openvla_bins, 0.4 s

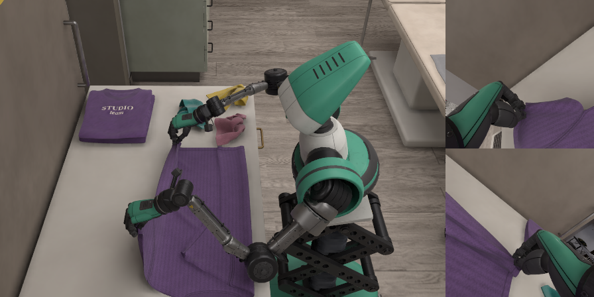R -182 -30 1939, -29 71 64, -96 -22 -19, 0, tips 14 42 125, 22 52 126, 3 50 127, -12 47 121, -28 49 110. L -261 235 1510, -25 72 65, 97 18 17, 0, tips 14 -39 125, 22 -51 126, 5 -51 126, -13 -47 122, -27 -49 109. Base. Camera 2139, 1 -74 -67

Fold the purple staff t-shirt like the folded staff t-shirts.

118 129 128 128 128 128 0 128 128 128 128 128 128 128 128 128 128 128 128 128 128 128 128 128 128 128 128 128 0 128 128 128 128 128 128 128 128 128 128 128 128 128 128 128 119 128 128
